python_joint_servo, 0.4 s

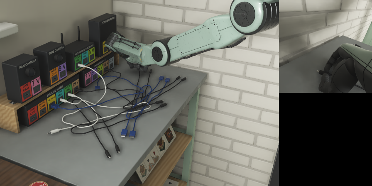R joints 24 52 35 -47 -90 140, 659 -454 11, 25 -46 -85, -88 -47 0, 0, tips 22 41 128, 25 67 131, 8 52 81, -14 49 72. Torso joints 581. Base. Camera -47 1004 707, 39 -80 -46, -90 -45 2
arm.servo_j([0.416, 0.901, 0.613, -0.824, -1.570, 2.447])
arm.gripper.move(0.000)
arm.move_thumb(0.022, 0.041, 0.128)
arm.move_index(0.025, 0.067, 0.131)
arm.move_middle(0.008, 0.052, 0.081)
arm.move_ring(-0.014, 0.049, 0.072)
torso.move(0.581)
base.move(0.000, 0.000, 0.000)

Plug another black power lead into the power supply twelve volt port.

arm.servo_j([0.412, 0.852, 0.751, -0.826, -1.601, 2.355])
arm.move_thumb(0.023, 0.045, 0.126)
arm.move_index(0.026, 0.063, 0.128)
arm.move_middle(0.008, 0.053, 0.078)
arm.move_ring(-0.013, 0.051, 0.069)
